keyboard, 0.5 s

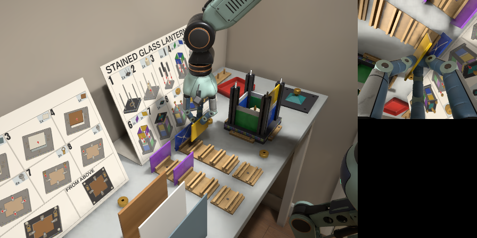R 43 504 705, 0 100 0, -80 0 61, 1, tips 0 -10 146, 6 5 145, -5 5 146. Base. Camera 1396, -2 58 81, 100 3 0

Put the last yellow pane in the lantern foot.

> d69 r84 w26
